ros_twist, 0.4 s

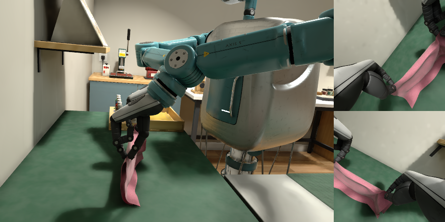R 469 85 913, 6 20 -98, 93 -37 -2, 0, tips 16 50 122, 16 65 125, 7 45 63. L 540 263 912, 2 7 -100, -93 36 1, 0, tips 17 -41 123, 18 -55 124, 7 -45 63. Base. Camera 670 761 1131, -38 -90 -22, -92 37 9

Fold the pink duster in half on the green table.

right_twist: {linear: {x: 0.066, y: -0.023, z: -0.063}, angular: {x: 0.00, y: 0.00, z: 0.00}}
right_gripper: {position: 0.000}
right_thumb: {thumb_x: 0.000, thumb_y: 0.000, thumb_z: 0.000}
right_index: {index_x: 0.000, index_y: 0.000, index_z: 0.000}
right_middle: {middle_x: 0.000, middle_y: 0.000, middle_z: 0.000}
left_twist: {linear: {x: 0.064, y: -0.021, z: -0.064}, angular: {x: 0.00, y: 0.00, z: 0.00}}
left_gripper: {position: 0.000}
left_thumb: {thumb_x: 0.000, thumb_y: 0.000, thumb_z: 0.000}
left_index: {index_x: 0.000, index_y: 0.000, index_z: 0.000}
left_middle: {middle_x: 0.000, middle_y: 0.000, middle_z: 0.000}
cmd_vel: {linear: {x: 0.000, y: 0.000}, angular: {z: 0.000}}
